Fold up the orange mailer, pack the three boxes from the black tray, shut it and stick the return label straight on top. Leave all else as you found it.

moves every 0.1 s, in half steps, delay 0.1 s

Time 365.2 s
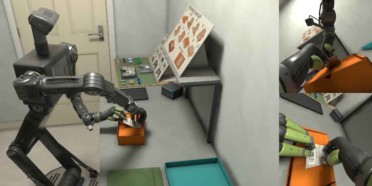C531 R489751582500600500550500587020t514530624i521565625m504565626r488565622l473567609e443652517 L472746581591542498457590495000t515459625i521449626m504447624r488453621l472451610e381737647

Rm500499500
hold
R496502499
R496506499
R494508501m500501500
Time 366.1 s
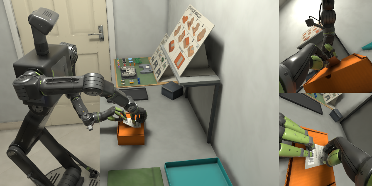C531 R490751582500600500550500587020t514529624i521564625m504564625r488565622l473567609e443652517 L472746581591542498457590495000t515459625i522449626m504447624r488453621l472451610e381737647

Rt503498501i501501500
hold
Rm499502501
Rt503498501i500501501 Lt502487495
R493512499 Lt501493498i499504499m500503499
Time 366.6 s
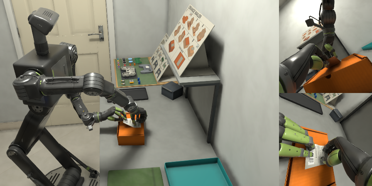C531 R490751582500600500550500587020t514529624i522564625m504564625r488565622l473567609e444652517 L472746581590543498457590495000t515459625i522449626m504447624r488453621l472451610e381737647

Lt499500500i500499500m500501500
Lt500502500i500498500m500498500r500498500l500498500
Rm500502500 Lt500504500i501492502m500495500r500495500l500495500
Rt504499501i499502500m501502500 Lt501509499i501485499m500488500r500488500l499489500
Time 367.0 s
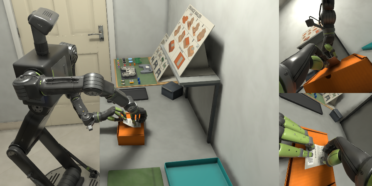C531 R490751582501600500550500587020t515529624i521564625m503564625r488565622l473567609e444652517 L472746581591542498458590495000t514462625i521450626m504447624r488452621l472450610e381737647

Lt501511499i500484500m500490501l499486500
Lt501510498i499489499m500494501r500488501l500490500
Lt502506499i499497500l500493500
Lr500495501l501496500
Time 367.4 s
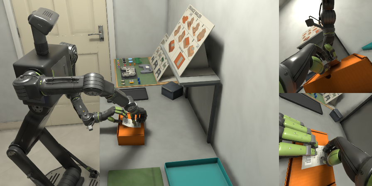C531 R490751582500600500550500587021t515529625i521564625m504565625r488565622l473567609e444652517 L473746581591542498458590495024t514474624i521434626m504436625r488439621l471437610e381737647

Rm500500501 Lt502500500
Lt502498500
Lt502497500
Rt503499500 Lt502496500
